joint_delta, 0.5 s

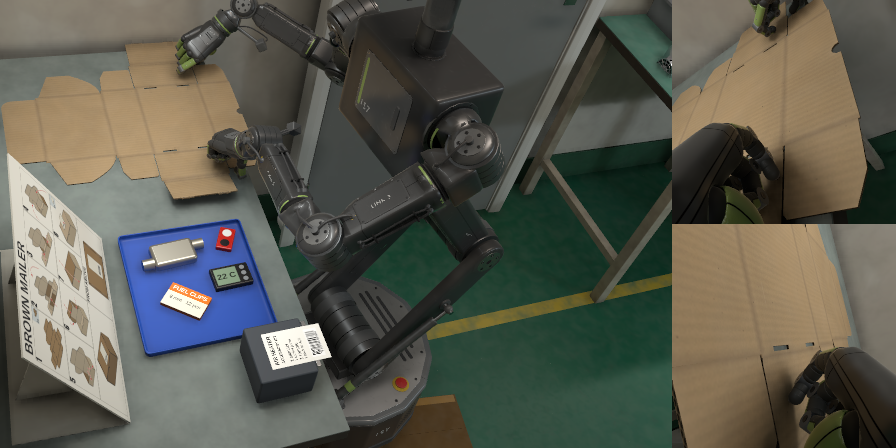R joints -27 25 63 102 71 -72 -84, 244 -617 800, 28 -36 -89, 87 48 8, 26, tips 17 19 106, 16 75 108, 6 44 74, -10 40 66, -22 39 60. L joints 56 -4 -93 92 42 -49 21, 288 -263 801, 1 -9 -100, -17 98 -9, 26, tips 16 -19 106, 16 -76 108, 6 -43 74, -10 -40 66, -21 -39 60. Torso joints 409. Base. Camera 937 896 2112, -45 -51 -73, -86 48 19

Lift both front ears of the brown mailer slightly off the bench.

R502497498494502502495501t502499501i500500500m500500499r500500500l500500500 L494495497489496506498501t500500500i500500500m500500501r500500500l500500500 B500500500
